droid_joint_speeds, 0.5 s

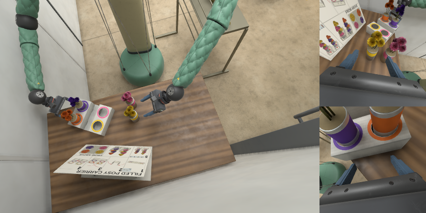R joints 19 40 -26 78 -100 63 -67, 787 -383 22, 24 58 -77, 92 -38 0, 100. L joints 78 39 -112 79 -21 33 -96, 871 125 178, 11 -82 -57, -99 -14 0, 80. Torso joints 937. Base. Camera 1168 248 1059, -32 -4 -95, 9 99 -7

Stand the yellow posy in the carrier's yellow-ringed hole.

[0.00, 0.00, 0.00, 0.00, 0.00, 0.00, 0.00, 0.09, -0.13, -0.15, 0.04, -0.21, -0.01, 0.12, -0.12, 0.27, 0.004, 0.000, 0.000, 0.000]
